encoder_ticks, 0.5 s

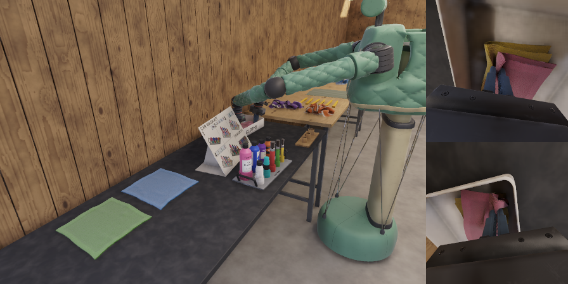R joints 77 34 -103 98 64 -71 4, 780 -100 52, 16 -6 -98, -91 37 -18, 4. L joints 79 23 -104 75 84 -70 -63, 877 63 39, -2 1 -100, 88 -47 -2, 8. Torso joints 798. Base. Camera 424 1941 774, 30 -87 -39, -95 -31 -5
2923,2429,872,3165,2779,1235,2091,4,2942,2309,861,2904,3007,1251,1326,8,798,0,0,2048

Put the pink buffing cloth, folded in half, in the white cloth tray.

2925,2428,884,3150,2811,1222,2095,5,2950,2327,865,2938,2978,1276,1356,8,798,0,0,2048
